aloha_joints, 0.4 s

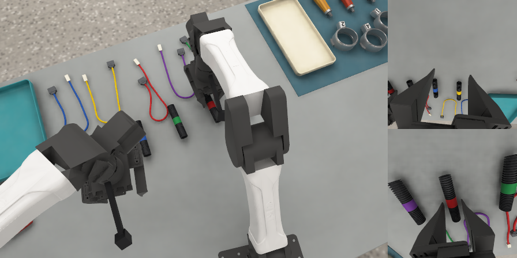R joints 4 46 64 69 89 -6, 478 -275 14, 1 1 -100, -16 99 1, 38. L joints 53 27 74 77 91 52, 257 -19 109, 3 -3 -100, 3 100 -3, 75. Camera 154 -147 760, 32 -8 -94, -22 -98 1
[0.930, 0.464, 1.295, 1.339, 1.581, 0.902, 1.00, 0.067, 0.805, 1.121, 1.209, 1.562, -0.097, 0.51]

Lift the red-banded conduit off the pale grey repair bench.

[0.930, 0.464, 1.295, 1.339, 1.581, 0.902, 1.00, 0.067, 0.816, 1.113, 1.214, 1.562, -0.097, 0.51]
